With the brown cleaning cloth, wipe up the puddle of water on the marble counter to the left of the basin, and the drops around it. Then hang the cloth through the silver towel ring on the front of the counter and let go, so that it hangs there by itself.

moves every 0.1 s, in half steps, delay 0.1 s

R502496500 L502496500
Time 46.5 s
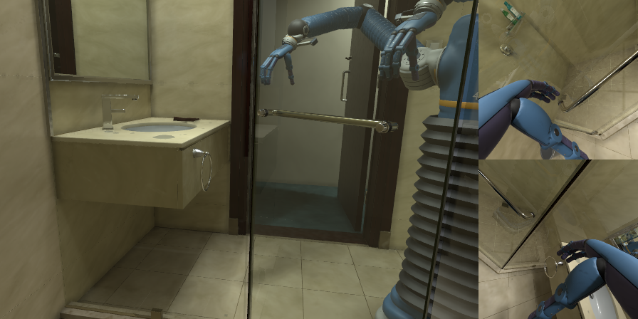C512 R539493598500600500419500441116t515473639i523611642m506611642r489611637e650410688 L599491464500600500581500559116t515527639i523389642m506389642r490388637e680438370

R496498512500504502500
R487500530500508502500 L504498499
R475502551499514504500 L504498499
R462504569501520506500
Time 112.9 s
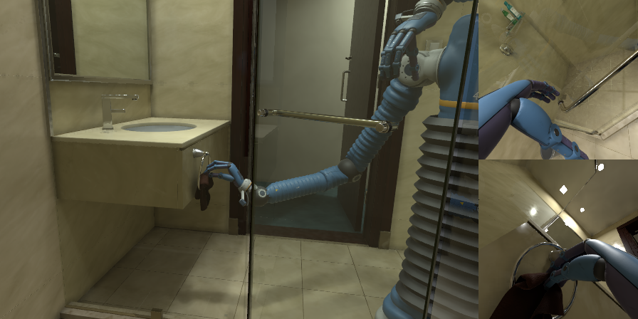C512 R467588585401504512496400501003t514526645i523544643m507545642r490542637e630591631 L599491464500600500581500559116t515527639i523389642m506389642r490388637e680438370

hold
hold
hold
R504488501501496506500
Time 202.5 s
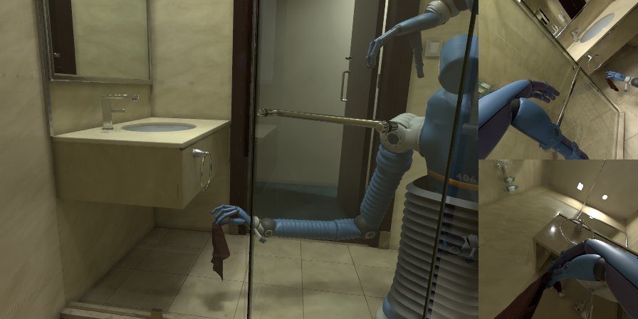C512 R479643586406524475477403493001t513531644i524545643m506548644r488587648e653657622 L607485490482598502598518490116t515527639i523389642m506389642r490388637e665477373

Rr499510499
Rr499510499 L500502502502502500500
Rr499510499 L488514508502504502500
Rr499510498 L473532516503506505500
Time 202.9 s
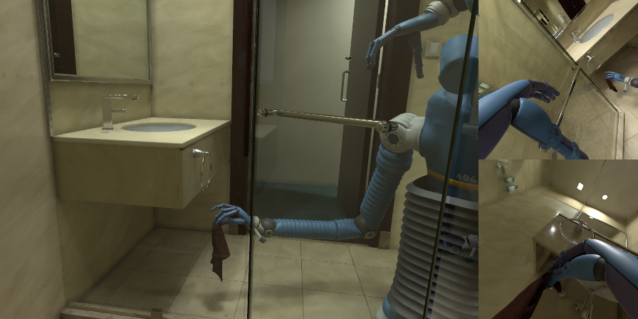C512 R479643586406524475477403493001t513531644i524545643m506548644r487602647e653657622 L606487491482598502598518489116t515527639i523389642m506389642r490388637e664479373

Rr499510498 L461550528505510505500e463542502
Rr499509498 L453568539505514507500e455552503
Rr500509497 L449582550507518509500e444566507
Rr500509497 L451596561508524512500e440580508
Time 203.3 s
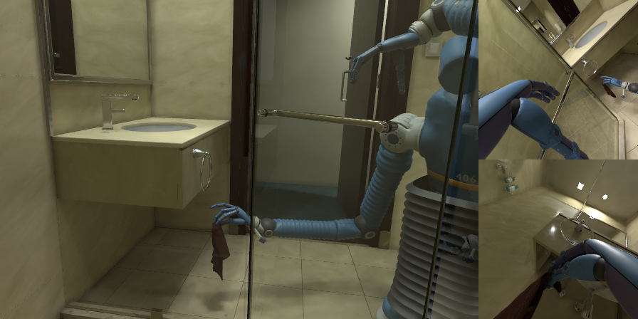C512 R479644586406524475477403493001t513531644i524545643m506548644r486612645e653657622 L597498498479597507596522482116t515527639i523389642m506389642r490388637e658485373

Rr500509497 L458606570512528512500e440592508
Rr499509497e498500498 L470610580514530512500e439600512
Rr499509496 L487608589514532514500e438604518
Rr499509496 L503608594514534514500e442608519
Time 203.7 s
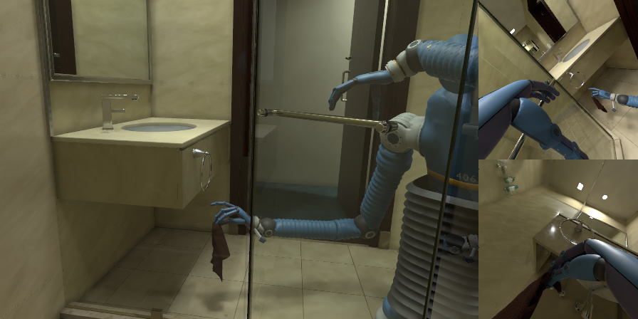C512 R479643586406524475477403493001t513531644i524545643m506548644r485624641e653656622 L588521515473594520588532465116t515527639i523389642m506389642r490388637e645502376

Rr499509496 L517600594516536513500e450606522
Rr499509495 L532586590516536511500e458602521
Rr499509495 L543574582516534511500e464602524
Rr499508495 L547562573514530511500e470590521
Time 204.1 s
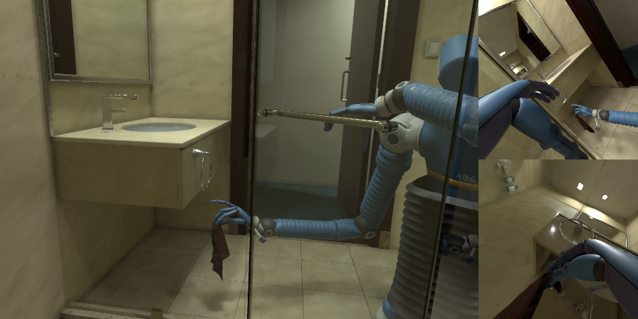C512 R479643586406524475477403493001t513531644i524545643m506548644r484636635e653657622 L592542535473589537573544448116t515527639i523389642m506389642r490388637e634522381

Rr499508495 L545548560513526508500e479574519
Rr499508494 L539532547511520506500e485556516
Rr499508494 L529520531508514503500e492540509
Rr500508494 L516510515504508501500
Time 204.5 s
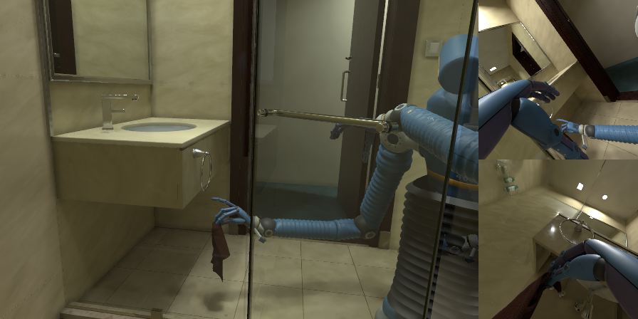C512 R479644586406524475477403493001t513531644i524545643m506548644r483648627e653657622 L601552548475584549560553440116t515527639i523389642m506389642r490388637e629539386

Rr500508494 L507498505
Rr500507493
hold
Rr499504496
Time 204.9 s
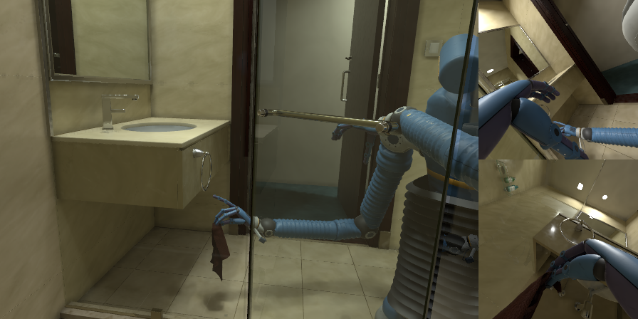C512 R479644586406524475477403493001t513531644i524545643m506548644r483656620e653657622 L602552549476583550559553440116t515527639i523389642m506389642r490388637e628539387

Rr499506493
hold
hold
hold
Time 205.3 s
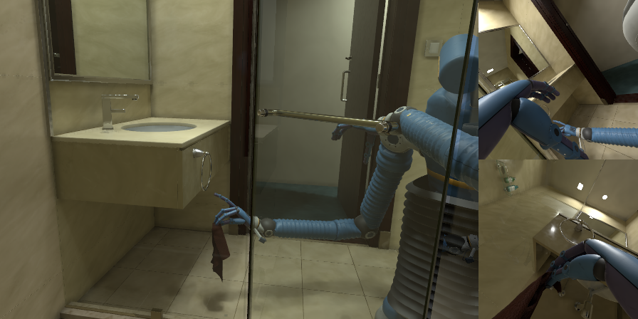C512 R479644586406524475477403493001t513531644i524545643m506548644r482662613e653657622 L602552549476583550559553440116t515527639i523389642m506389642r490388637e628539387

hold
hold
hold
hold
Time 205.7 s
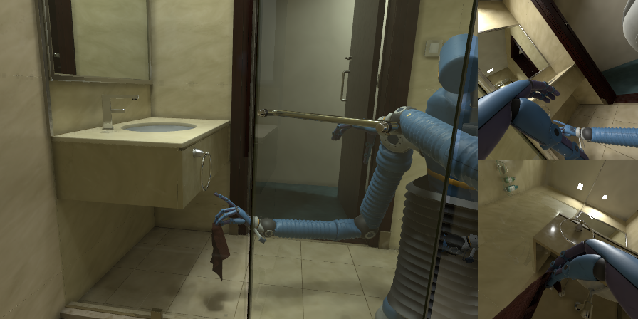C512 R479644586406524475477403493001t513531644i524545643m506548644r482662612e653657622 L602552549476583550559553440116t515527639i523389642m506389642r490388637e628539387

hold
hold
hold
hold
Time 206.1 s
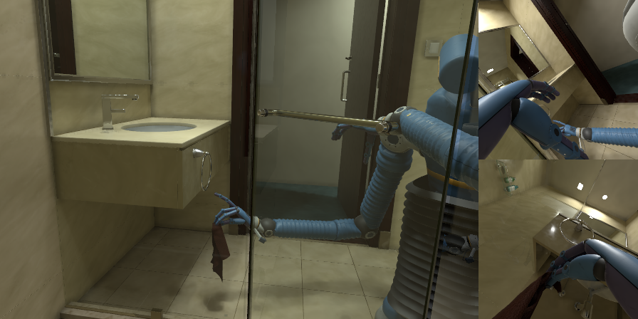C512 R479643586406524475477403493001t513531644i524545643m506548644r482662612e653657622 L602552549476583550559553440116t515527639i523389642m506389642r490388637e628539387

hold
hold
hold
hold
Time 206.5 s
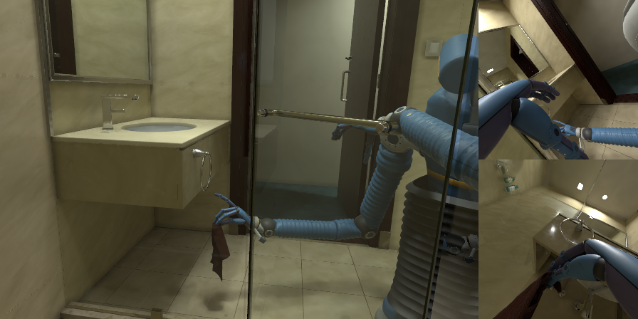C512 R479643586406524475477403493001t513531644i524545643m506548644r482662612e653657622 L602552549476583550559553440116t515527639i523389642m506389642r490388637e628539387

Li501482493m499486498r498486497
Lm499481496r496482494
Li501482493m499481495r495482493
Li501483491m499481493r496483491
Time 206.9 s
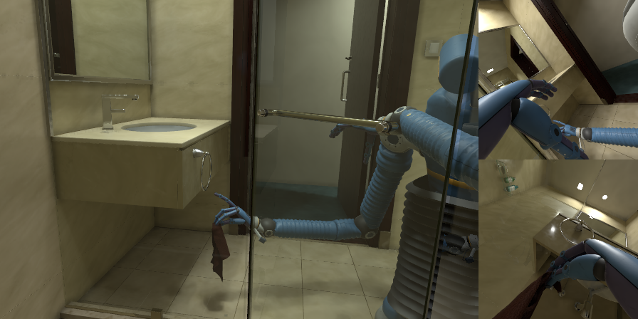C512 R479643586406524475477403493001t513531644i524545643m506548644r482662612e653657622 L602552549476583550559553440116t515527639i524373636m505374639r487374633e628539387

Li501483490m499485494r498485492
Li501484489m499488496r499489494
Li502485487m500492497r499493497
Li502486487m500493498r499494498
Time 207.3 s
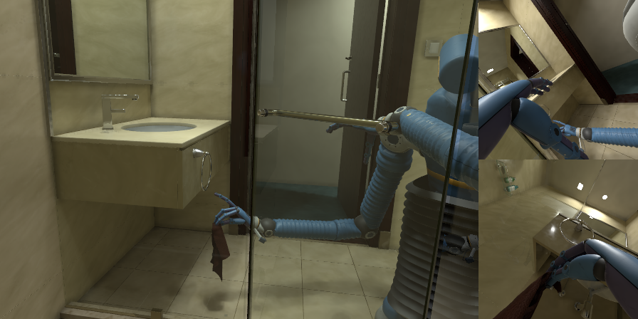C512 R479643586406524475477403493001t513531644i524545643m506548644r482662612e653657622 L602552549476583550559553440116t515527639i525352624m504355633r484356624e628539387

Li501489489m500493498r499495498
Lm500494498r500494497
Lm500494497r500494496
Lm500494497r500494496
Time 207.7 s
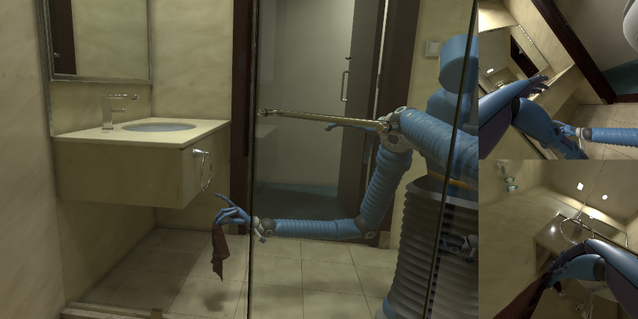C512 R479643586406524475477403493001t513531644i524545643m506548644r482662612e653657622 L602552549476583550559553440116t515527639i527339611m504346630r483349621e628539387

Lm500494497r499494496
Lm500495497r499495496e497542504
Lm500495497r499495496e494576511
Lm500495497r500496496e493592517
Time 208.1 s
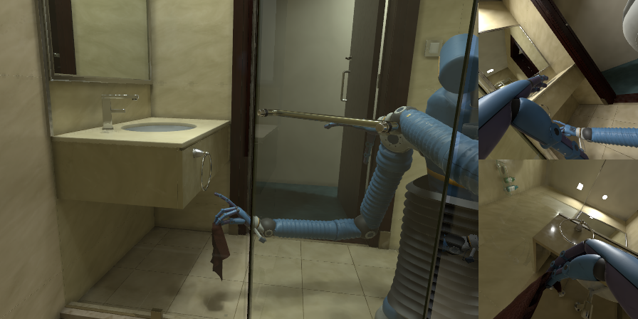C512 R479643586406524475477403493001t513531644i524545643m506548644r482662612e653657622 L602552549476583550559553440116t515527639i527339611m504339626r482341616e628542387

Lm500495497r500497497e494590521
Lm500495497e498590524
Lm500495496e499590528
Lm500495495e501590531
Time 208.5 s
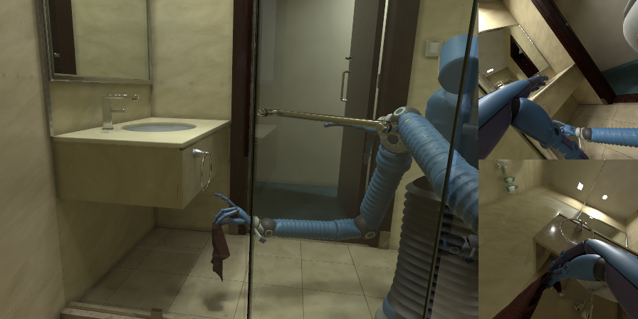C512 R479643586406524475477403493001t513531644i524545643m506548644r482662612e653657622 L602552549476583550559553440116t515527639i527339611m504332622r482338612e627561392

Le502592535
L502498500m500498498e504588539
Le505586543
Le506586548
